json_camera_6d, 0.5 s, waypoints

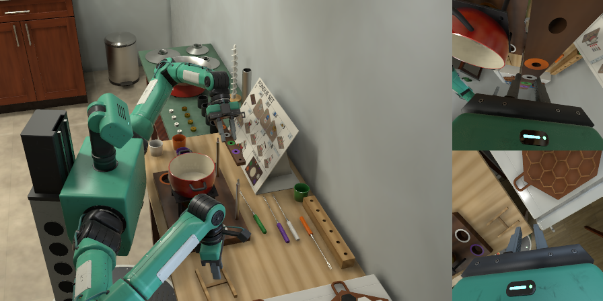R -23 319 1426, 12 82 56, -12 58 -81, 26. L 9 -45 1873, 20 97 -13, 95 -16 25, 29. Base. Camera 1309, 2 -81 -58
{"right": {"position": [-0.023, 0.319, 1.426], "rotation": [0.985, -0.029, -0.168, -0.120, 0.576, -0.808], "gripper": 0.026}, "left": {"position": [0.009, -0.045, 1.873], "rotation": [-0.223, 0.177, 0.959, 0.955, -0.159, 0.251], "gripper": 0.029}, "base": [0.000, 0.000, 0.000]}

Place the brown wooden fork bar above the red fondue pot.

{"right": {"position": [-0.023, 0.320, 1.426], "rotation": [0.985, -0.029, -0.168, -0.120, 0.577, -0.808], "gripper": 0.026}, "left": {"position": [0.006, -0.003, 1.841], "rotation": [-0.215, 0.183, 0.959, 0.957, -0.155, 0.244], "gripper": 0.019}, "base": [0.000, 0.000, 0.000]}
